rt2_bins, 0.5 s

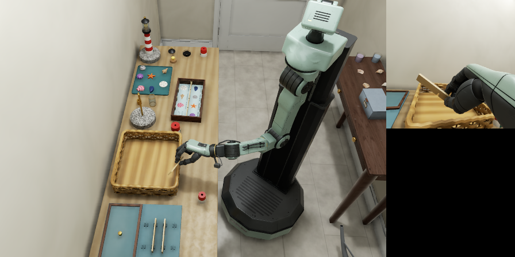R 542 -274 175, 56 -39 -73, 8 -85 52, 0, tips 20 45 148, 31 65 150, 7 64 150, -13 52 67. Base. Camera 1151 342 1522, -47 -41 -79, -65 76 0

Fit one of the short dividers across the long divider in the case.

0 55 67 135 119 109 84 254 128 128 128 128 128 128 128 128 128 128 128 128 128 128 128
